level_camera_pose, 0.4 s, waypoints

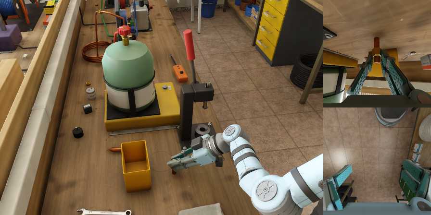R 809 578 931, 0 100 0, -99 0 -14, 120. L 35 738 586, -75 64 13, -17 0 -98, 21. Camera 804, -1 65 76, 100 2 0
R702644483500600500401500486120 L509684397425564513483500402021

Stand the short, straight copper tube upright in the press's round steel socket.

L514677402425564513482500402000
